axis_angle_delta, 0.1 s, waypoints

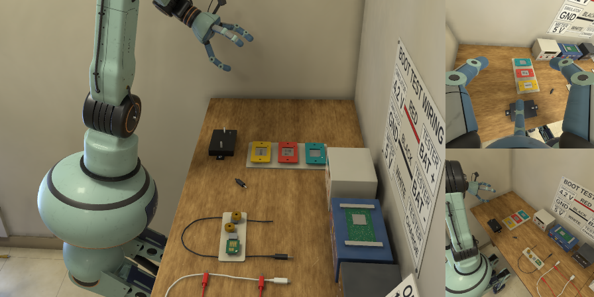R 289 234 283, 80 -33 -50, -48 -85 -22, 111, tips 0 -65 147, 54 31 147, -54 31 147. Camera 324 -1143 811, -6 85 -53, 100 4 -4

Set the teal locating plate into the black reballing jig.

position: 0.5 -0.6 -1.3; rotation: 0.63 0.11 -0.77 9.1; gripper: 10.2; thumb: 0.0 0.4 0.0; index: -0.6 -0.4 0.0; middle: 0.6 -0.4 0.0
